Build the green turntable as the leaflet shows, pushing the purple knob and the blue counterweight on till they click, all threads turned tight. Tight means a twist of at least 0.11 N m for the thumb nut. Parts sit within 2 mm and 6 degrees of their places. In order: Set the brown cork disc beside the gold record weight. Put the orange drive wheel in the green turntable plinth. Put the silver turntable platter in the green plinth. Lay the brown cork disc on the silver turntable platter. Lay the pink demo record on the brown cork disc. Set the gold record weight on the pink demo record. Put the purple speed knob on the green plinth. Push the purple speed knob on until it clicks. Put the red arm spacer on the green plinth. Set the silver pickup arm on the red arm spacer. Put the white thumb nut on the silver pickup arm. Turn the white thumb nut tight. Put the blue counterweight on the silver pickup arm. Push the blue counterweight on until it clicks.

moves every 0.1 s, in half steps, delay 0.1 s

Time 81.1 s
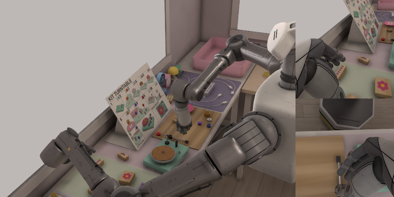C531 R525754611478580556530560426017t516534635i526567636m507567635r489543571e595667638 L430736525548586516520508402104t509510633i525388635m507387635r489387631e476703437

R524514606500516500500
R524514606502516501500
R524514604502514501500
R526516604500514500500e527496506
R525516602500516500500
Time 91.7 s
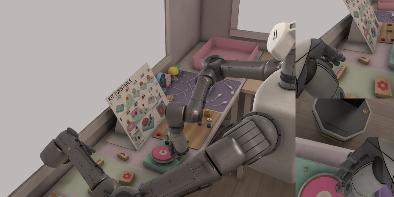C531 R512751557461579547551561439009t516538634i525563636m507563635r489543571e564682616 L430736525548586516520508402104t509510633i525388635m507387635r489387631e476703437

Rt494465501i495537501m499482464
Rt494460498i492538497m501489454
Rt496471496i494525496m501499465
Ri496512497
hold
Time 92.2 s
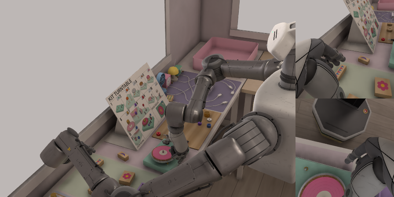C531 R512751557461579547551561439066t509495634i518609635m506546586r489543571e564682616 L430736525548586516520508402104t509510633i525388635m507387635r489387631e476703437

hold
R508492515496514499500t500503501i499498501
R515484532490528499500t501507500i499495501
R525486554485542500500t502510501i500492501
R533492569483550501500t502510500i500491501
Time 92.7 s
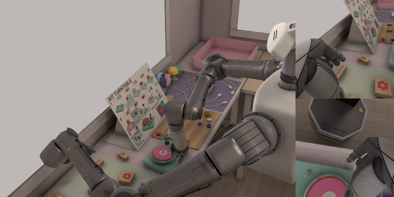C531 R513750560466581548545559432069t509494634i516610635m506547581r489543571e568681620 L430736525548586516520508402104t509510633i525388635m507387635r489387631e476703437

R538496581480554502500t502510500i500490500
R540500588480556502500t502510500i500490500
R545502591482556505500t502510500i500490500
R546504594483556507500t502510500i500490500
R548506596484554510500t502510500i500490500
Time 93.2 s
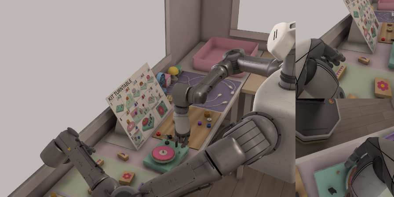C531 R524750582488589544502545411044t512510634i516593636m506547581r489543571e594683635 L430736525548586516520508402104t509510633i525388635m507387635r489387631e476703437

R549508599486554512500t502509500i500489500
R550508601487556515500t500499500i500498500m500500499
R552510602487554515500t500503499i500495499m500500497r500500498
R552512604489554515500t500498500i500497500m500500499r500500501
R552512604490556518500t501503500m500500501r500500501
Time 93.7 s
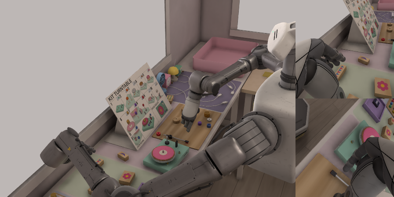C531 R537752609498594534452529417030t513519634i516582636m506547579r489543570e629682643 L430736525548586516520508402104t509510633i525388635m507387635r489387631e476703437

R553512606494556519500t500500501
R555514607496554520500t500506500i500494499m500500499r500500499
R555516605498554520500t500501500i500499500m500500501r501500500
R554516603502554521500t500501500m500500501r500500501
R551518598504552520500m500500501r500500501
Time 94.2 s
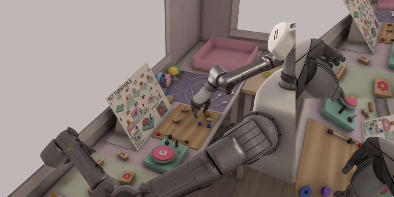C531 R552756638498596528413512453022t514523634i517577635m507547579r489543571e658678639 L430736525548586516520508402104t509510633i525388635m507387635r489387631e476703437

R547518590505548516500
R537516570505534512500
R525512548504520508500
R512506523
hold
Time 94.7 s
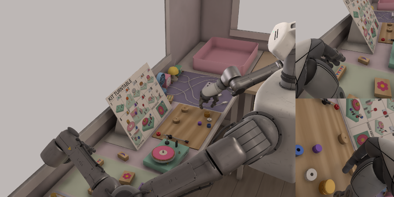C531 R563760659496595532401500487024t514522634i517579636m507547580r489543572e671682634 L430736525548586516520507402104t509510633i525388635m507387635r489387631e476703437

hold
hold
hold
hold
R499498497
hold
